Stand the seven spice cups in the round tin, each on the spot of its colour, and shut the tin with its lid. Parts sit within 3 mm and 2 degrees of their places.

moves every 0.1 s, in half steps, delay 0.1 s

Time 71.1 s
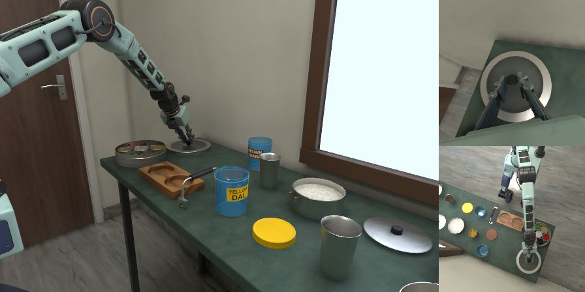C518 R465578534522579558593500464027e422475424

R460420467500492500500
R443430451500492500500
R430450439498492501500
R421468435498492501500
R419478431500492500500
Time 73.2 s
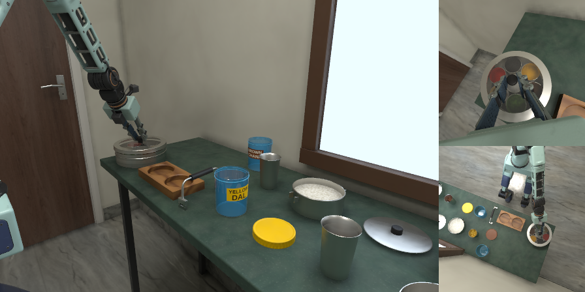C518 R423568498512579560598500480027e403445403

R500514500
R500514500
R498514501
R499510503
R500504500
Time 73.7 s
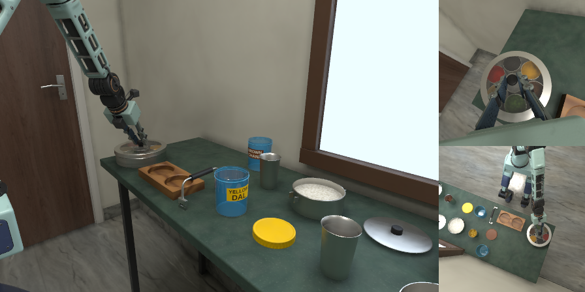C518 R423571499512579561598500480027e404446405

R499502498
hold
hold
R499502498500500500518
hold
hold
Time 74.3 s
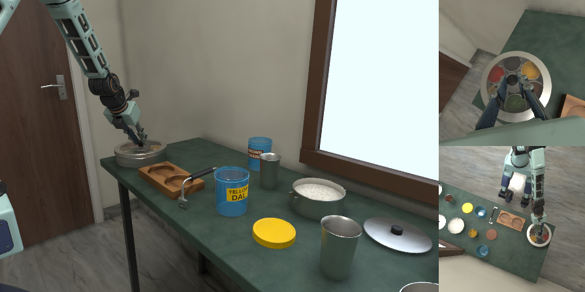C518 R423572498512579561598500480033e404446405

hold
hold
hold
R500490500500500500520
R499474498
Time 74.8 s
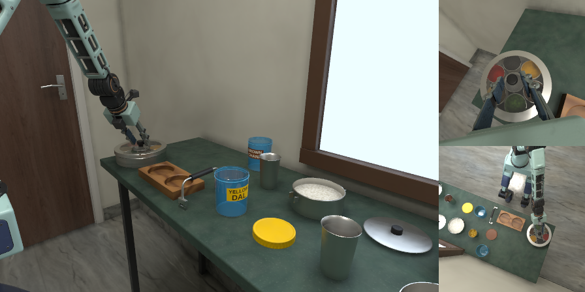C518 R423571498512579561598500480051e403446404

R498454488500500500540
R495438473
R491430457500500500534
R490428446
R488432441498500501529
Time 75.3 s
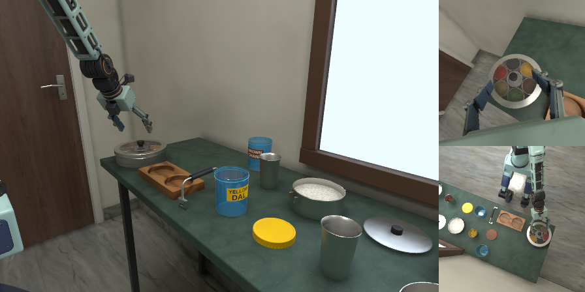C518 R421552488512578561598500480112e400436388

R488442443
R490458455500500500523
R494474471
R496488484
hold
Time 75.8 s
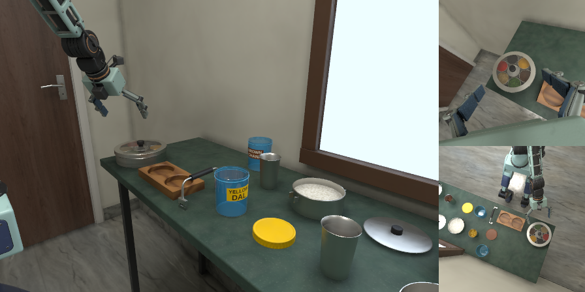C518 R419544478512579561598500480138e397430373

R500500500
R501500502
hold
hold
hold
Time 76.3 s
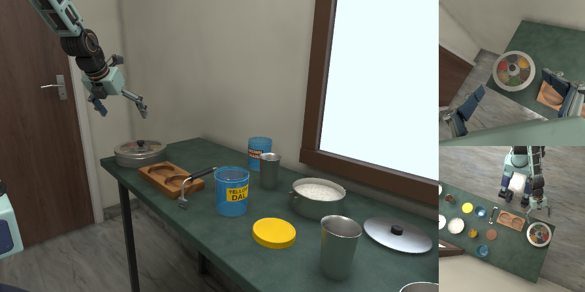C518 R419544479512579560598500480138e397430373

hold
hold
hold
hold
hold
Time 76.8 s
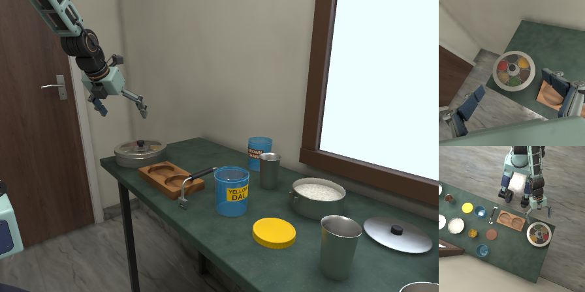C518 R419544479512579560598500480138e397430373

done
